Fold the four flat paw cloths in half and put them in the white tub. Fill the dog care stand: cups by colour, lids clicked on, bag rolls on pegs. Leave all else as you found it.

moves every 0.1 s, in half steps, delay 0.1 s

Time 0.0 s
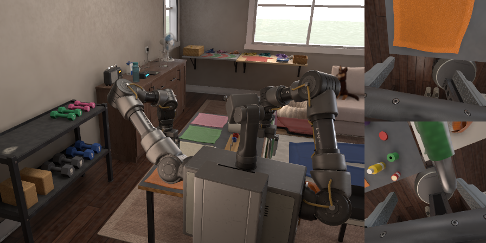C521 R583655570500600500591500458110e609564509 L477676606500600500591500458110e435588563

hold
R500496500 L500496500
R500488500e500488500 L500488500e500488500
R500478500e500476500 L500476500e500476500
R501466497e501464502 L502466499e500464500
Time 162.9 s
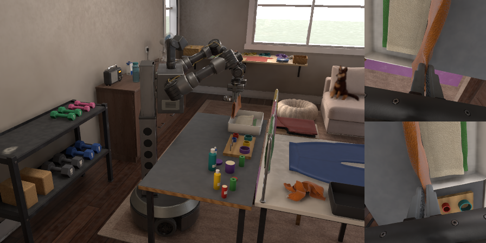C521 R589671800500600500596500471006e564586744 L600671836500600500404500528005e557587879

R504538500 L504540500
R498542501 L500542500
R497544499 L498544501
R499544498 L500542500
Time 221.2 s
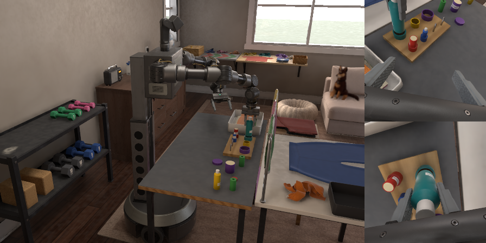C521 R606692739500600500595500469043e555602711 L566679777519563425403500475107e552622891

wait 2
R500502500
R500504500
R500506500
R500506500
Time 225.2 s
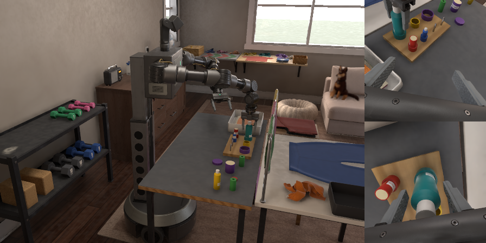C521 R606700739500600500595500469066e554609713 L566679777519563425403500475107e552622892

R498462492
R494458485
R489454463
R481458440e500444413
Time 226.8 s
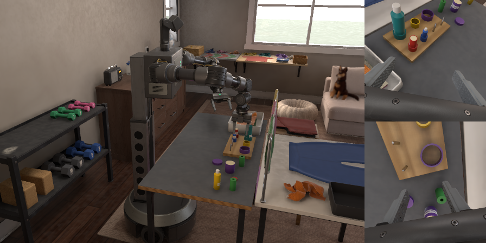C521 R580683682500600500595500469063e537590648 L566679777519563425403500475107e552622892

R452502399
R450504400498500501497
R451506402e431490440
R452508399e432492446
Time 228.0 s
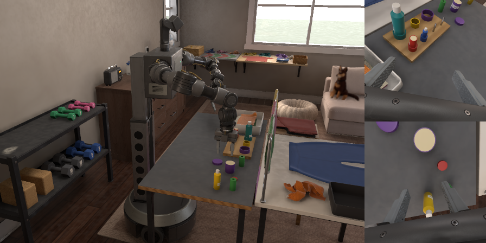C521 R551685620500600500595500469060e496591616 L566679777519563425403500475107e552622892

R462510418
R472516436500500500500
R480522456
R489526472
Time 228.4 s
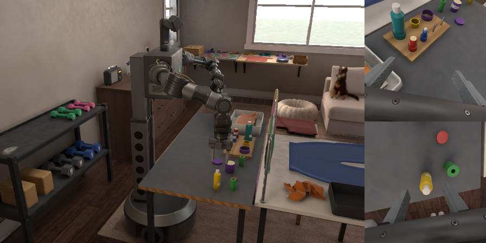C521 R543687603500600500595500469060e488593613 L566679777519563425403500475107e552622892

R495526487
R497520495
R500512500
hold
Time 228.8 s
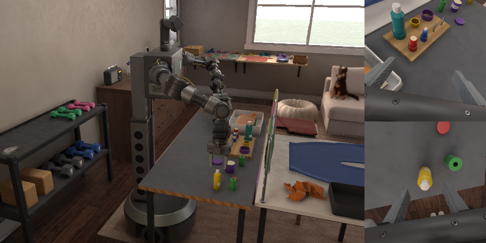C521 R541691599500600500595500469060e488595613 L566679777519563425403500475107e552622892

hold
R500502500
hold
R500508500500500500497
R500516500
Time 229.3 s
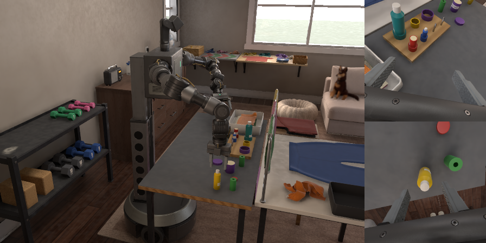C521 R541692599500600500595500469060e488596613 L566679777519563425403500475107e552622892

R498528501500500500497
R498538501
R500542500
R500542500
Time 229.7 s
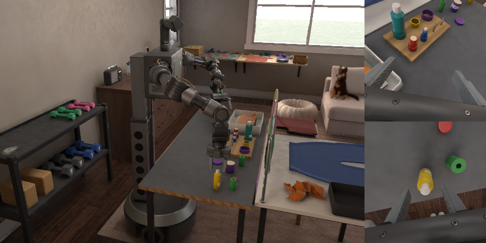C521 R541697599500600500595500469056e489598613 L566679777519563425403500475107e552622892

R498540501500500500496
R500534500
R500530500
R500524500
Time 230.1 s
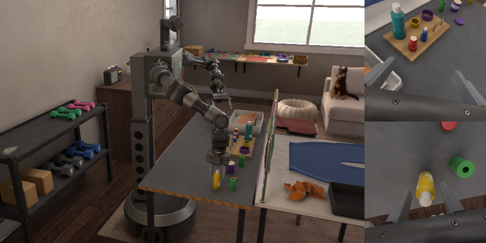C521 R541704599500600500595500469052e492602614 L566679777519563425403500475107e552622892

R500520500500500500497
R500516500
R500510500
R500506500
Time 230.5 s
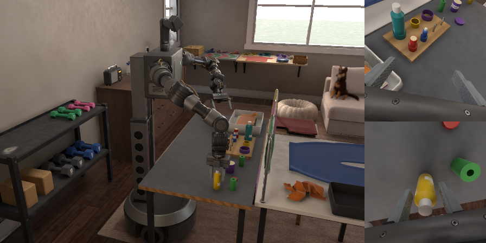C521 R541709599500600500595500469049e493604614 L566679777519563425403500475107e552622892

hold
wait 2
R500502500500500500494
hold
hold
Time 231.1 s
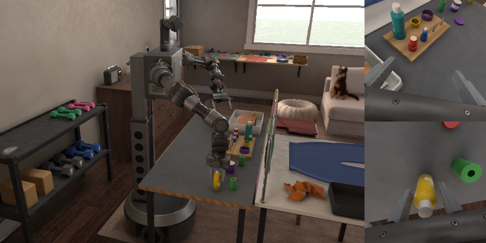C521 R541709599500600500595500469049e493604614 L566679777519563425403500475107e552622892

R500502500500500500494
hold
R500502500500500500494
hold
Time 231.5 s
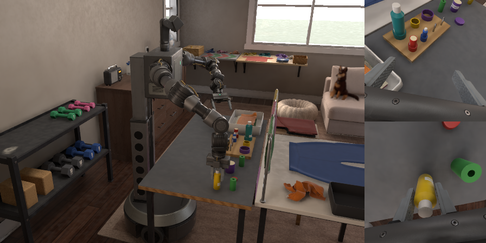C521 R541709599500600500595500469037e493604614 L566679777519563425403500475107e552622892

R500502500500500500494
hold
R500502500500500500494
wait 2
R500490500
R500476500
R500462500
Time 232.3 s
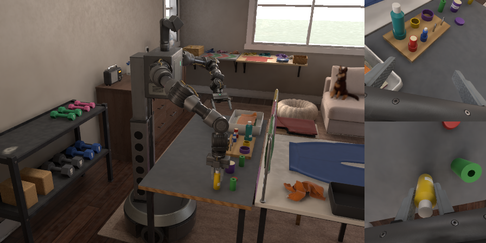C521 R541708599500600500595500469033e493604614 L566679777519563425403500475107e552622892

R501454502
R504450511
R510450522
R516450534
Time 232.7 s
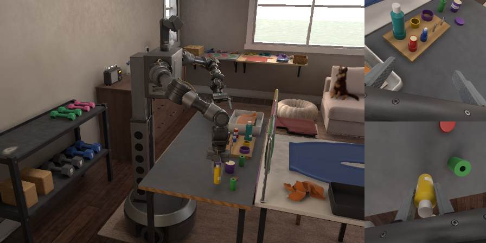C521 R541699600500600500595500469033e490600613 L566679777519563425403500475107e552622892

R522452545
R533462560
R539474572
R546486584e544484517
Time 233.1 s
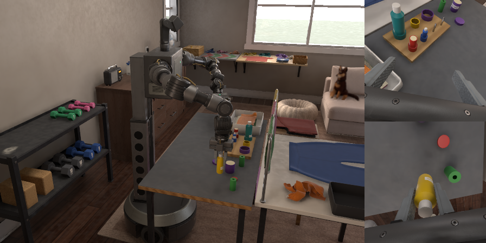C521 R546689609500600500595500469033e491595613 L566679777519563425403500475107e552622892

R551494589e554482523
R553496592
R553494592
R553496592
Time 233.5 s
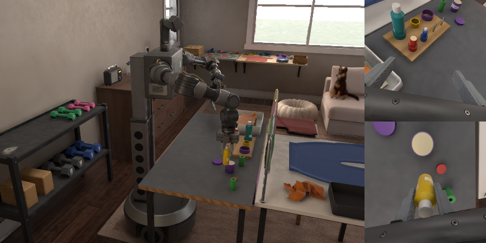C521 R556687627500600500595500469033e501593618 L566679777519563425403500475107e552622892

R553496592
R553496592
R553496592
R550498591e565490551
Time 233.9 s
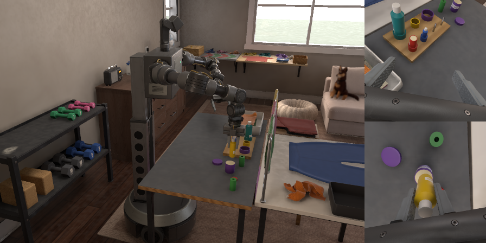C521 R566686646500600500595500469033e515593626 L566679777519563425403500475107e552622892

R547498590e561486553
R544500590
R539502588
R539502588
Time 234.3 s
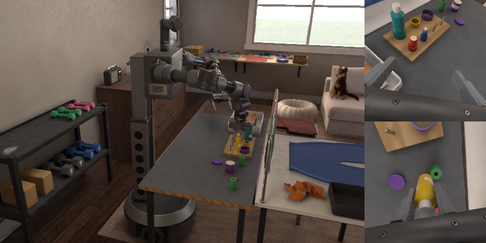C521 R576685664500600500595500469033e528593637 L566679777519563425403500475107e552622892

R541502587
R542504589
R542502589
R541502587
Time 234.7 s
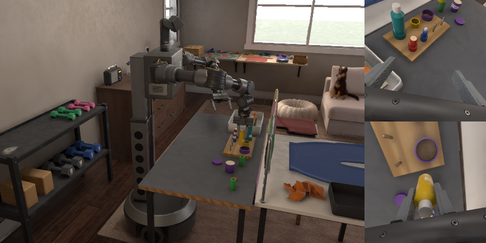C521 R585685682500600500595501469033e539594650 L566679777519563425403500475107e552622892

R539502588e542492582
R540504590e540496585
R538504586e535492588
R529512571e526494572
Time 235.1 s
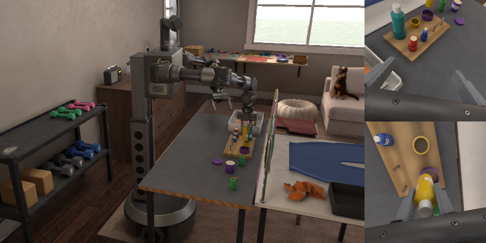C521 R593685700500600500595500469033e548595667 L566679777519563425403500475107e552621891

R522514552e516494559
R513520541
R510522535
R506524519
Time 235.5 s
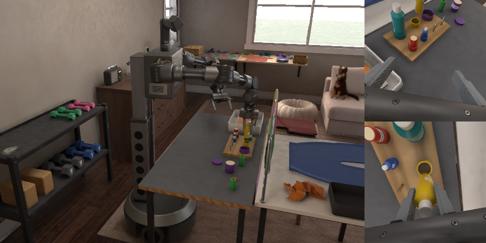C521 R598688713500600500595500469033e552596680 L566679778519563425403500475107e552622892

R503524505
R500524500
R499524498
R500520500
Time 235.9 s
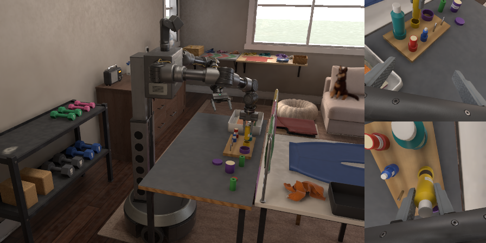C521 R599693716500600500595500469033e553599684 L566679777519563425403500475107e552622892

R500516500
hold
hold
hold
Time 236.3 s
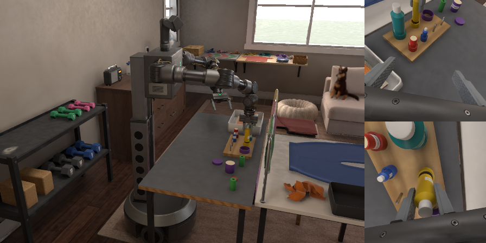C521 R599696716500600500595500469033e553602684 L566679777519563425403500475107e552622892

R500502500
R500504500
R501506502
hold
R501506502
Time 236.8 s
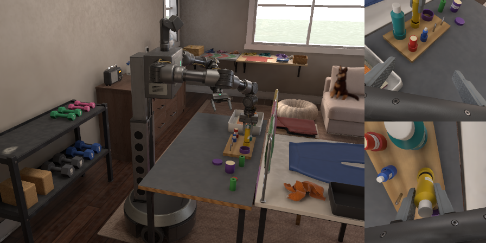C521 R599696716500600500595500469033e553602684 L566679777519563425403500475107e552622892

R500506500
R500508500
R502508499
R500508500
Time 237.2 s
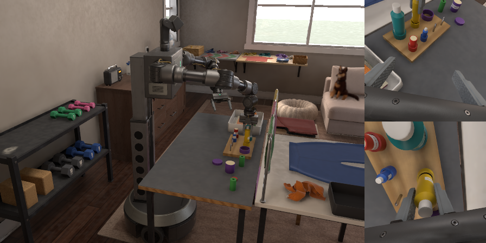C521 R599698716500600500595500469033e553603685 L566679777519563425403500475107e552622892

R500508500
hold
hold
hold
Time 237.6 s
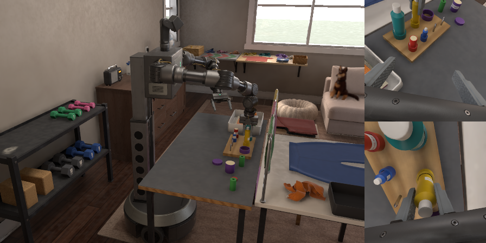C521 R599699716500600500595500469033e553604685 L566679777519563425403500475107e552622892

R500504500
R500508500
R500510500
R500512500
R500514500
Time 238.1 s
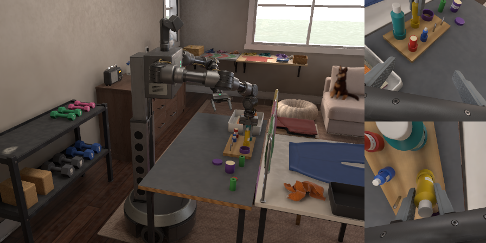C521 R599700716500600500595500469033e553604685 L566679777519563425403500475107e552622892

R500514500
R500512500
R500512500
R500510500
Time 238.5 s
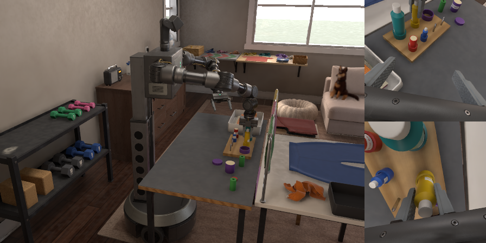C521 R599702716500600500595500469033e553606686 L566679777519563425403500475107e552622892

R500508500
hold
hold
hold
R500502500500500500523
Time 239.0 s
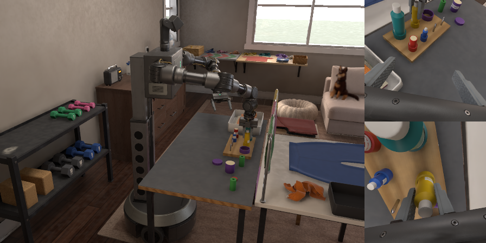C521 R599703716500600500595500469033e553607686 L566679777519563425403500475107e552622892

hold
hold
hold
hold
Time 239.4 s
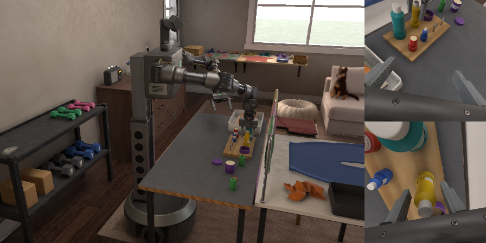C521 R599703716500600500595500469056e553607686 L566679777519563425403500475107e552622892

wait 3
R499490498500500500503
R497476495500500500506
R494464485
R491460475500500500510
R481460453
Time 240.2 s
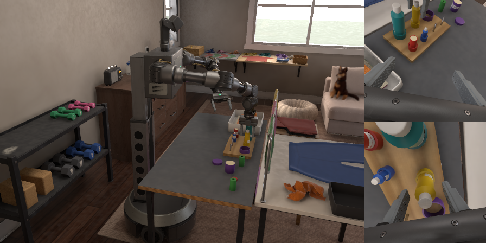C521 R598699715500600500595500469062e553604684 L566679777519563425403500475107e552622892

R473466435500500500504e480454426
R466478416
R459488408
R453498405
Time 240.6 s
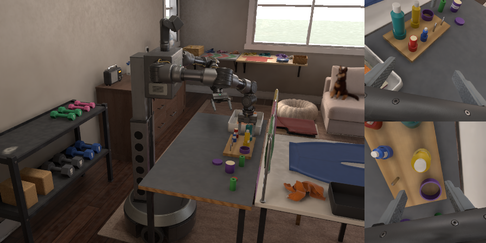C521 R594692702500600500595500469071e549597670 L566679777519563425403500475107e552622892

R448504401500500500503
R446508402
R448508401e443484417
R448506401
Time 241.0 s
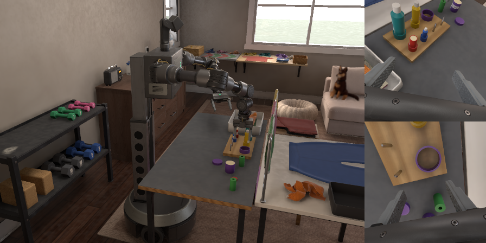C521 R583692682501600500595499469074e539596650 L566679777519563425403500475107e552622892

R448506401498500501503
R446508402
R447508403501500502500
R455510413
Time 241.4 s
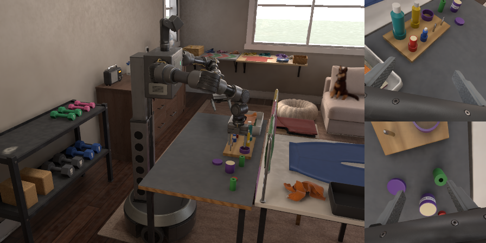C521 R573693662500600499595499469077e527595636 L566679777519563425403500475107e552622892

R464516426
R472520440e465496474
R478522451
R486526466
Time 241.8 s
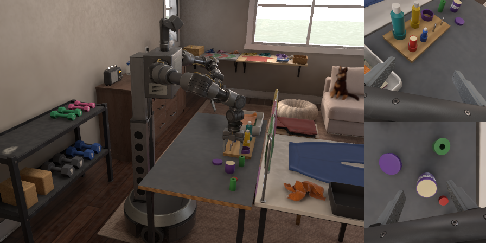C521 R565695646500600501595500469077e516595627 L566679777519563425403500475107e552622892

R494532485
R497530495
R502522499
R501512502
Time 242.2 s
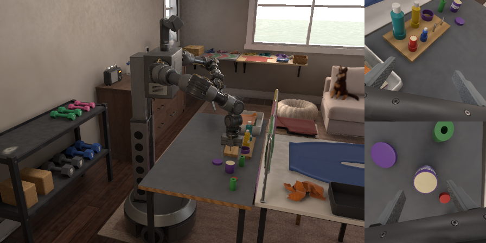C521 R563701641500600500595500469077e515598626 L566679777519563425403500475107e552622892

hold
hold
hold
R500510500
